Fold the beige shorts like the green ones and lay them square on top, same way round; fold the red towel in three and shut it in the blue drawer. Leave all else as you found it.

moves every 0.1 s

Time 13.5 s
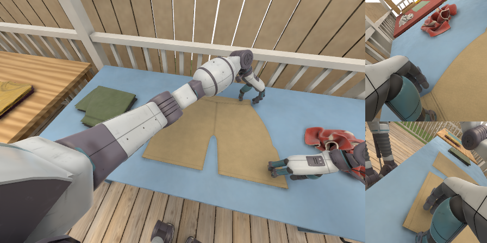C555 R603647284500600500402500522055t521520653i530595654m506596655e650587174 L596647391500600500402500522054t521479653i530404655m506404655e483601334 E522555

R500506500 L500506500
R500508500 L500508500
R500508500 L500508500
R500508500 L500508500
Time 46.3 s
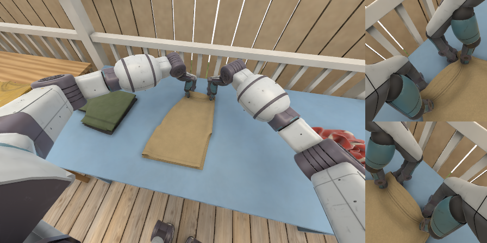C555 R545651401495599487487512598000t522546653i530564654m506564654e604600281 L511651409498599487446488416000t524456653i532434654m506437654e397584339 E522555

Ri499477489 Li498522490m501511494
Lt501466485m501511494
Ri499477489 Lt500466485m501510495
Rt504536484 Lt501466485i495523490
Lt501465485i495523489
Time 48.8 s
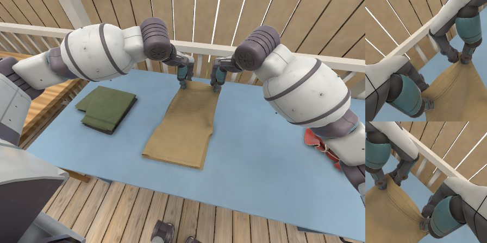C555 R537604368495600500488500599000t522547653i530565655m507563654e624590271 L503604375504600497446500416000t524455654i531434656m505441654e375567332 E522555

R500494492 L497494492
R501497497
L499499500
hold
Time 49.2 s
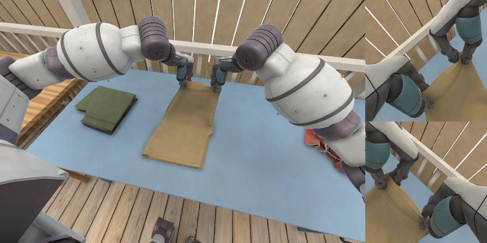C555 R537603366495600499487500599000t522547653i530565655m507563654e625590270 L503603374504600497446500416000t524455654i531434656m505441654e374566331 E522555

hold
hold
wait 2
B498500500
B489498500
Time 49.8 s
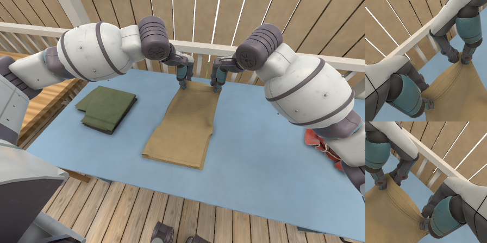C555 R537603366495600499487501599000t522547653i530565655m507563654e625589270 L503603373504600497446500416000t524455654i531434656m505441654e374566331 E522555

B476496500
B461493500
B449491500
B440489500
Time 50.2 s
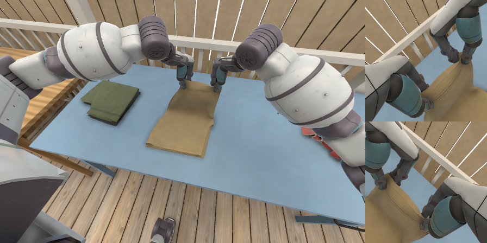C555 R537603366495600498487501599000t522547653i530565655m507563654e624589269 L503603373504600496446499416000t524455654i531434656m505441654e374566330 E522555

B437489500
B437489500
B442490500
B451491500
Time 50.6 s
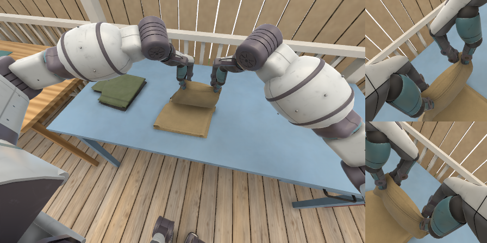C555 R537602366495600499487500599000t522547653i530565655m507563654e625590273 L503602374504600497446500416000t524455654i531434656m505441654e375566335 E522555

B462493500
B476496500
hold
hold
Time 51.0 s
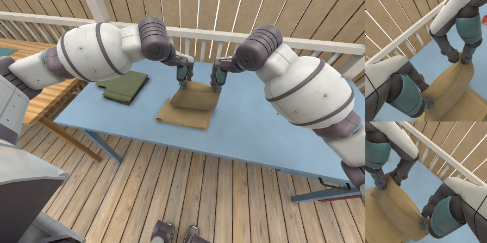C555 R537602367495600500487500599000t522547653i530565655m507563654e625590271 L503602374505600497446500416000t524455654i531434656m505441654e374566333 E522555

hold
hold
hold
hold
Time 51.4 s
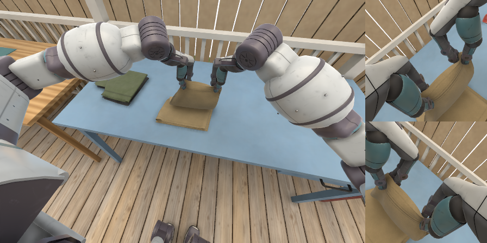C555 R537603366495600499487500599000t522547653i530565655m507563654e625590270 L503603374504600497446500416000t524455654i531434656m505441654e374566332 E522555

hold
hold
hold
hold
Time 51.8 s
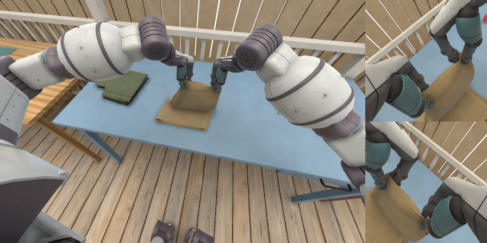C555 R537603366495600499487500599000t522547653i530565655m507563654e625590270 L503603373504600497446500416000t524455654i531434656m505441654e374566331 E522555

R500499499 L500499499
hold
hold
hold
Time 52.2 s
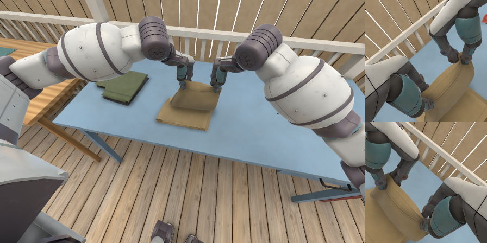C555 R537603366495600499488500599000t522547653i530565655m507563654e625590270 L503603374504600497446500416000t524455654i531434656m505441654e374566331 E522555

hold
hold
hold
hold
R500503496501500500500 L498503496
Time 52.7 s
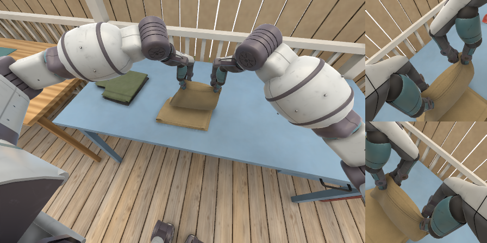C555 R537603366495600499488500599000t522547653i530565655m507563654e625590270 L503603374504600497446500416000t524455654i531434656m505441654e374566331 E522555

R499508491 L497508491501500499500
R497514484502500500500 L496514484502500498500
R497518479504500500500 L494518479503500498500
R496522475505500501500 L493522475504500498500
